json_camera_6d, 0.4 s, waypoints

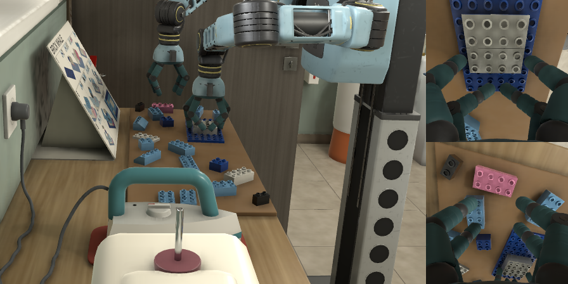R -133 -153 1782, -6 95 31, 93 -6 35, 43, tips 19 -30 131, 19 30 131, -19 30 131, -19 -30 131. L -18 -43 1610, -6 95 31, 100 4 9, 66, tips 18 39 130, 19 -43 131, -19 -10 125, -19 11 125. Base. Camera 506, 6 -95 -31
{"right": {"position": [-0.133, -0.153, 1.782], "rotation": [-0.352, -0.315, 0.882, 0.934, -0.057, 0.352], "gripper": 0.043, "thumb": [0.019, -0.030, 0.131], "index": [0.019, 0.030, 0.131], "middle": [-0.019, 0.030, 0.131], "ring": [-0.019, -0.030, 0.131]}, "left": {"position": [-0.018, -0.043, 1.610], "rotation": [-0.075, -0.318, 0.945, 0.995, 0.035, 0.091], "gripper": 0.066, "thumb": [0.018, 0.039, 0.130], "index": [0.019, -0.043, 0.131], "middle": [-0.019, -0.010, 0.125], "ring": [-0.019, 0.011, 0.125]}, "base": [0.000, 0.000, 0.000]}

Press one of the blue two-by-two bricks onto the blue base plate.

{"right": {"position": [-0.132, -0.149, 1.772], "rotation": [-0.351, -0.316, 0.881, 0.934, -0.057, 0.352], "gripper": 0.043, "thumb": [0.019, -0.030, 0.131], "index": [0.019, 0.030, 0.131], "middle": [-0.019, 0.030, 0.131], "ring": [-0.019, -0.030, 0.131]}, "left": {"position": [-0.008, -0.084, 1.567], "rotation": [-0.434, -0.310, 0.846, 0.899, -0.082, 0.431], "gripper": 0.079, "thumb": [0.018, 0.046, 0.131], "index": [0.019, -0.047, 0.131], "middle": [-0.019, -0.044, 0.131], "ring": [-0.019, 0.045, 0.131]}, "base": [0.000, 0.000, 0.000]}
